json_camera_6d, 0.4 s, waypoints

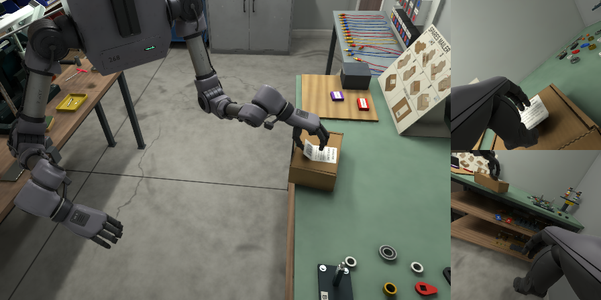R -340 232 945, 21 56 80, 94 12 -33, 46, tips 15 17 124, 23 77 126, 5 78 125, -14 78 121, -34 78 110. L 287 -12 1059, 36 76 54, -88 8 48, 42, tips 15 -15 123, 23 -72 125, 5 -72 125, -11 -40 66, -27 -38 59. Base. Camera 1660, -5 -74 -67
{"right": {"position": [-0.340, 0.232, 0.945], "rotation": [0.284, -0.817, 0.503, 0.936, 0.123, -0.328], "gripper": 0.046, "thumb": [0.015, 0.017, 0.124], "index": [0.023, 0.077, 0.126], "middle": [0.005, 0.078, 0.125], "ring": [-0.014, 0.078, 0.121], "little": [-0.034, 0.078, 0.110]}, "left": {"position": [0.287, -0.012, 1.059], "rotation": [-0.318, 0.646, -0.693, -0.876, 0.079, 0.476], "gripper": 0.042, "thumb": [0.015, -0.015, 0.123], "index": [0.023, -0.072, 0.125], "middle": [0.005, -0.072, 0.125], "ring": [-0.011, -0.040, 0.066], "little": [-0.027, -0.038, 0.059]}, "base": [0.000, 0.000, 0.000]}

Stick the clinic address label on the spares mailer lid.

{"right": {"position": [-0.340, 0.232, 0.945], "rotation": [0.284, -0.817, 0.503, 0.937, 0.124, -0.328], "gripper": 0.046, "thumb": [0.015, 0.016, 0.124], "index": [0.024, 0.077, 0.126], "middle": [0.005, 0.077, 0.125], "ring": [-0.014, 0.078, 0.121], "little": [-0.034, 0.078, 0.110]}, "left": {"position": [0.299, -0.011, 1.054], "rotation": [-0.315, 0.652, -0.690, -0.937, -0.098, 0.335], "gripper": 0.070, "thumb": [0.015, 0.001, 0.122], "index": [0.024, -0.083, 0.125], "middle": [0.005, -0.083, 0.125], "ring": [-0.011, -0.040, 0.066], "little": [-0.027, -0.037, 0.060]}, "base": [0.000, 0.000, 0.000]}
